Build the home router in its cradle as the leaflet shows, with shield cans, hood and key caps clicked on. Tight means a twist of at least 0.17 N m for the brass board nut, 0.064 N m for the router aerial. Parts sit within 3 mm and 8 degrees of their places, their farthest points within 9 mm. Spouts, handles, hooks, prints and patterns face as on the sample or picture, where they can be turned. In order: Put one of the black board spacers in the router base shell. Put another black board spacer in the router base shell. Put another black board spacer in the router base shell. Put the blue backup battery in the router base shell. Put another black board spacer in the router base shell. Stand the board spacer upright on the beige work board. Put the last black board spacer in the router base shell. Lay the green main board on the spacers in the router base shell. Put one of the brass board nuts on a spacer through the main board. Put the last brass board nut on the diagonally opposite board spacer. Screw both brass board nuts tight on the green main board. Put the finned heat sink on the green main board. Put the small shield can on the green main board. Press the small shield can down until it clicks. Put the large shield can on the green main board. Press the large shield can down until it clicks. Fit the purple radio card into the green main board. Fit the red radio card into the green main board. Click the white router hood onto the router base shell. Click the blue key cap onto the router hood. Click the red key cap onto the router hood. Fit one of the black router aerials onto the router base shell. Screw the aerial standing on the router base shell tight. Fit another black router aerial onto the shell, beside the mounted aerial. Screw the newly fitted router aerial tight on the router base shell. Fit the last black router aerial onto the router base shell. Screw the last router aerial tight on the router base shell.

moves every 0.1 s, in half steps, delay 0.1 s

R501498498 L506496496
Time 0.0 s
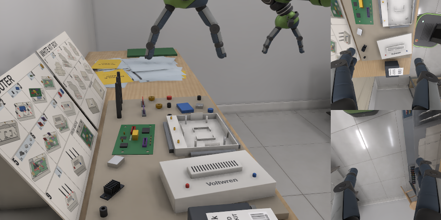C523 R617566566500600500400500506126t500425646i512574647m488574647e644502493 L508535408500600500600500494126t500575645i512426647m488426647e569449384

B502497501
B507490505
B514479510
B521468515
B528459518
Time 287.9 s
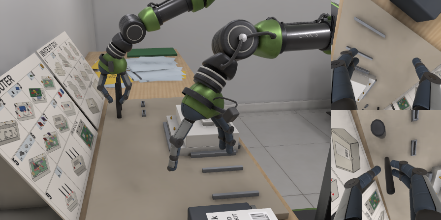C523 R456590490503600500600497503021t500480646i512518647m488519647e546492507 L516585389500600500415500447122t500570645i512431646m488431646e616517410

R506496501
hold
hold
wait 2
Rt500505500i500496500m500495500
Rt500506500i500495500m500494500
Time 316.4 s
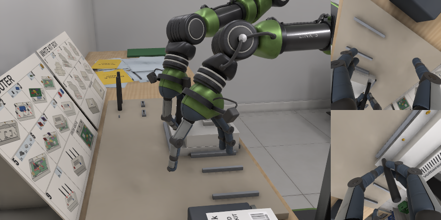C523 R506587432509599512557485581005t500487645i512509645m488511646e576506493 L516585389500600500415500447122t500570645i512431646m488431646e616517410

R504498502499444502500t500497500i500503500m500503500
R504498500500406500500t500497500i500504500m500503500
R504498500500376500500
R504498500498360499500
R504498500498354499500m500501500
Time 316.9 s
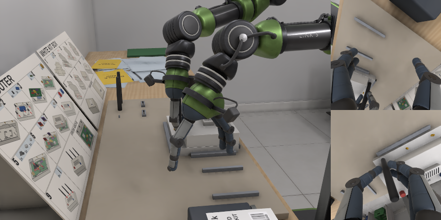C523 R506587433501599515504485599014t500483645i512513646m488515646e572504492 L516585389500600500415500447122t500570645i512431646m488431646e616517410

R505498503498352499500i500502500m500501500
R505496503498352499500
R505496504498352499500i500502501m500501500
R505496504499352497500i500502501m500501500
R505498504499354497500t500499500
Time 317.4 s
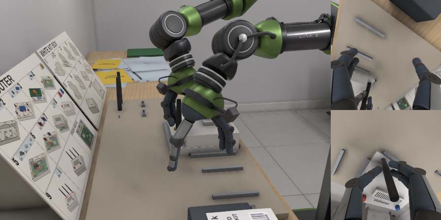C523 R506587433488599509420485558015t500483645i512515646m488516646e564498487 L516585389500600500415500447122t500570645i512431646m488431646e616517410

R504498506499354497500i500501500m500501500
R504498506500352500500i500501500
R501496507500352500500
R501496507500352500500
R500496504501354498500
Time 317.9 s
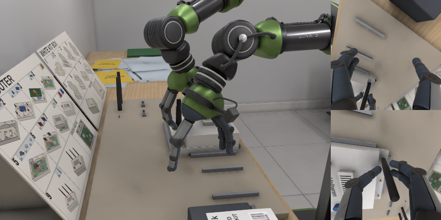C523 R506587433488599492418486445018t500482645i512517646m488517646e558489477 L516585389500600500415500447122t500570645i512431646m488431646e616517410

R499498506503354499500
R498498504502352501500
R498498504500352500500
R499498502500352500500
R499496502500352500500
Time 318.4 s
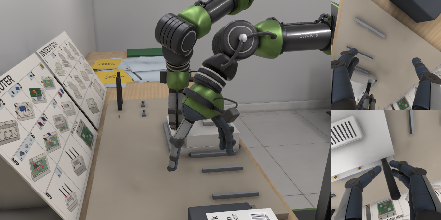C523 R506587434502599486511486402018t500482645i512517646m488517646e565495479 L516585389500600500415500447122t500570645i512431646m488431646e616517410

R497498501499352502500
R498498499499352502500
R500498500499354502500
R501498498499354502500
R501498498499356502500
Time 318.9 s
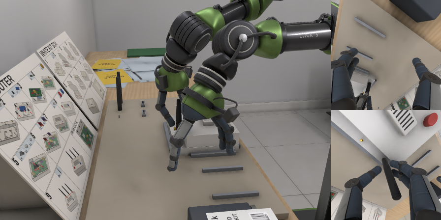C523 R505586433514599495593485466018t500482645i512517646m488517646e574504488 L516585389500600500415500447122t500570645i512431646m488431646e616517410

R501500498499360502500
R500498500499392502500
R500498500499438502500
R499498502499476502500
hold
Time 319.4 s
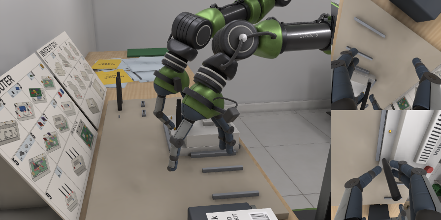C523 R505586433513599507589486543018t500482645i512517646m488517646e577506492 L516585389500600500415500447122t500570645i512431646m488431646e616517410

hold
Ri500499500
Rt500504500i500495500m500496500
R504498502500502500500
R504498502500504500500t500504500i500495500m500496500
R502498501500510500500t500504500i500495500m500499500
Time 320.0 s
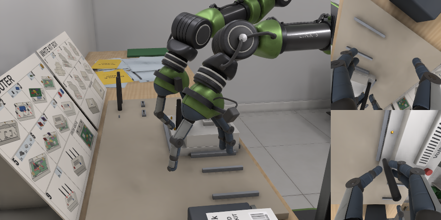C523 R505586433513599506589486543011t500485645i512513647m488515647e577506492 L516585389500600500415500447122t500570645i512431646m488431646e616517410

R501498503500520500500t500504500i500495500m500501500
R501498503500534500500t500500501i500499500m500499500
R502500505500566500500t500505498i500496498m500495499
R502500505500598500500t500511495i500492496m500490497
R502500505500620500500t500515492i500489495m500487495
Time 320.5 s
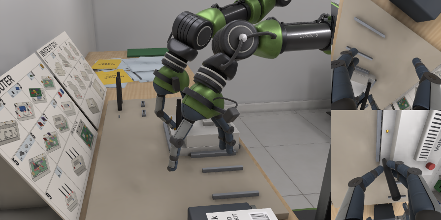C523 R505586433514599503597485518007t500487646i512509646m488513647e576506490 L516585389500600500415500447122t500570645i512431646m488431646e616517410

R502498505500628500500t500512494i500491496m500490496
R502498505500630500500t500513493i500491496m500489495
R503496504500630500500t500514493i500490496m500488495
R505496504502630501500t500515493m500487494
R505496503502630501500i500489495
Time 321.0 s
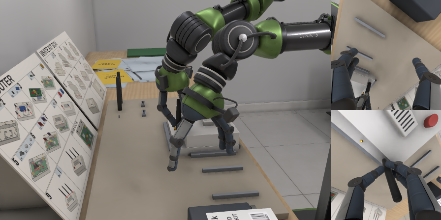C523 R506587434511599490571485432003t500489644i512508646m488512646e571500484 L516585389500600500415500447122t500570645i512431646m488431646e616517410

R504496502502630501500
R504496502500628500500
R504496502501610498500
R504496502501592498500
R504496502501576498500
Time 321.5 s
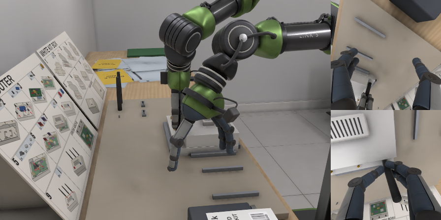C523 R506587434498599486490486401003t500489644i512507645m488512646e563492477 L516585389500600500415500447122t500570645i512431646m488431646e616517410

R502496501498572499500i500491496m500486494
R502496501498570499500
R502496501498568499500
R502496501498554499500
R502496501498540499500
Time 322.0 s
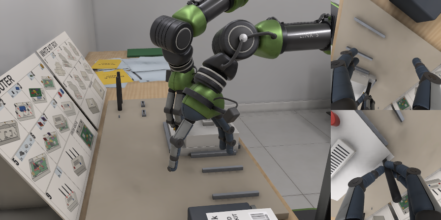C523 R507587434492599489442487419002t500490644i512506645m488512646e558489476 L516585389500600500415500447122t500570645i512431646m488431646e616517410

R503498504500500500500
Ri500494497m500484493
hold
R501498503
hold
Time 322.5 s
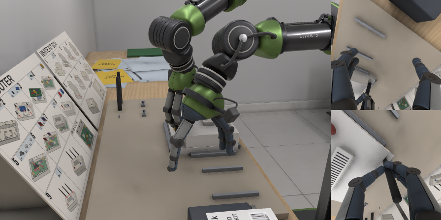C523 R507587434492599490439487422001t500490644i512505645m488513646e559489476 L516585389500600500415500447122t500570645i512431646m488431646e616517410

hold
R501498503498514499500
R502498501498536499500
R502498501498542499500
R502498501498530499500
Rt500513494i500495498m500482492
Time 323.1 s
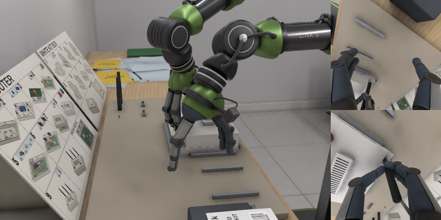C523 R507587433490599492427487433001t500490644i512505644m488513646e557488476 L516585389500600500415500447122t500570645i512431646m488431646e616517410

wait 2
Rt500509496i500497499m500487495
Rt500503499i500499500m500496499
Rt500499500i500501500m500501500
Rt500498500i500503500m500502500
R501498503t500497500i500504500m500503500
Rt500495500i500507500m500504499
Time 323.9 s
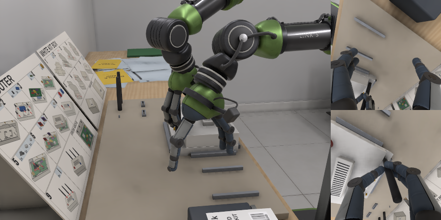C523 R507587433490599492425487436006t500488644i512505644m488516647e557487476 L516585389500600500415500447122t500570645i512431646m488431646e616517410

Rt500490501i500518502m500509500
Rt500491501i500521502m500510499
Rt500493501i500522503m500506500
Ri500510501m500500501
Ri500500501m500498501
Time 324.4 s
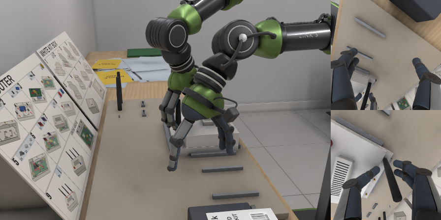C523 R507587434490599492424487436032t500477645i512528646m488525646e557487476 L516585389500600500415500447122t500570645i512431646m488431646e616517410

Rt500499500i500496500
Ri500496500
hold
R501492503499500502500
R501478503495500506500
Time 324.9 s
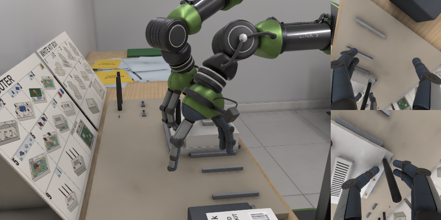C523 R507587433490599491425487436030t500476645i512524646m488523647e557488476 L516585389500600500415500447122t500570645i512431646m488431646e616517410

R503460504489500513500
R506442505483502521500
R508426506479502525500
R506418512476498531500
R496410522478486536500
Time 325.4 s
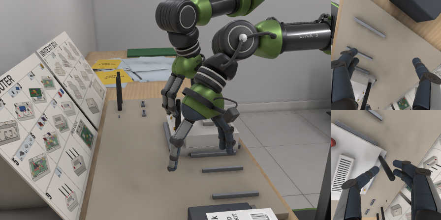C523 R507576433478596482427472438030t500476645i512524646m488523647e569501487 L516585389500600500415500447122t500570645i512431646m488431646e616517410

R481416540487474536500
R462440562506456529500
R446470581527442517500
R438492588541432502500
R434496588547430489500
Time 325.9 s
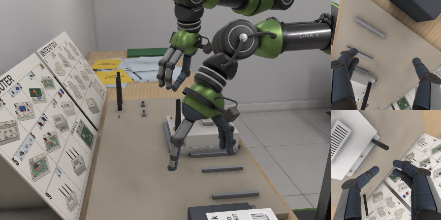C523 R498563446468591475458463417030t500476645i512524646m488523647e578509497 L516585389500600500415500447122t500570645i512431646m488431646e616517410

R435498584548430474500
R438498583544430468500
R438498588535428473500
R438498592524424483500
R436498596515420492500
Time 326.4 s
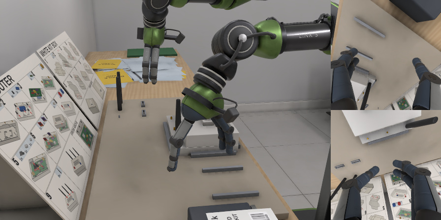C523 R486564463493599492499492400030t500476645i512524646m488523647e565502494 L516585389500600500415500447122t500570645i512431646m488431646e616517410

R436498598510418498500
R436498598506418501500
R436500598504418500500
R436500598504418500500
R434500597504418500500
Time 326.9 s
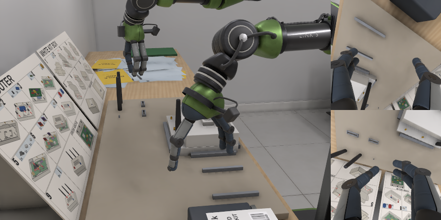C523 R470564486500600496561497421030t500476645i512524646m488523647e562503503 L516585389500600500415500447122t500570645i512431646m488431646e616517410

R435498600502418501500
R436502596502420501500
R442514590500426500500
R450530576502436501500
R469546552500458500500
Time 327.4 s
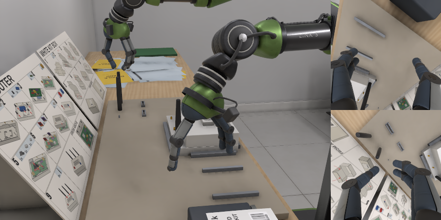C523 R456566505503600498594497467030t500476645i512524646m488523647e557501513 L516585389500600500415500447122t500570645i512431646m488431646e616517410

R483546525500478500500
R497532507500492500500
hold
hold
hold
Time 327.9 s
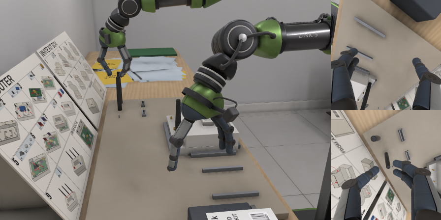C523 R454572508503600499597497477030t500476645i512524646m488523647e554499514 L516585389500600500415500447122t500570645i512431646m488431646e616517410

hold
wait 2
R501498498
hold
hold
R503498499
